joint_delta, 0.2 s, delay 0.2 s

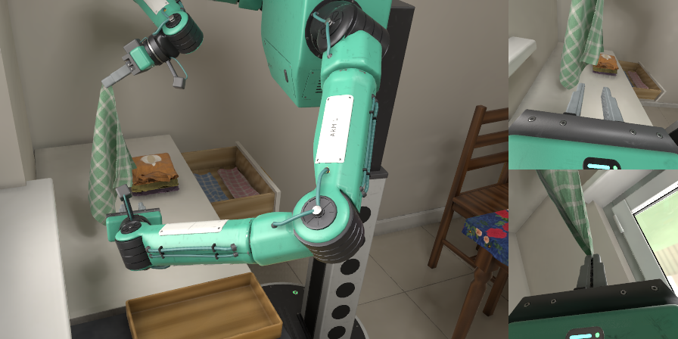R joints 96 13 -102 120 40 -103 -49, 552 9 1236, 81 -12 -57, 30 93 22, 2. L joints 32 52 -61 89 144 -53 -104, 520 178 991, 3 -97 -24, -100 -3 2, 29. Torso joints 837. Base. Camera 524 1142 1633, -25 -84 -49, -97 25 7

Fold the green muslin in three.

R500500500501500500500499 B500500500
